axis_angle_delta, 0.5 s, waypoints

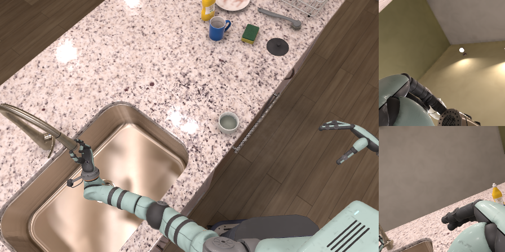R 305 -78 454, -20 90 -38, 97 25 8, 81, tips 13 -10 103, 18 89 104, 3 90 105. L 422 699 237, 13 24 96, -97 24 7, 19, tips 12 -17 104, 12 -59 105, 6 -38 53. Camera 61 325 1190, 40 -3 -92, -6 -100 0

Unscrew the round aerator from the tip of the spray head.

right position: 0.0 0.1 0.0
left position: 0.0 0.1 0.0; rotation: 0.11 0.24 0.96 18.3; gripper: 2.6; thumb: 0.0 0.5 0.0; index: 0.0 -0.6 0.0; middle: 0.0 0.0 0.1
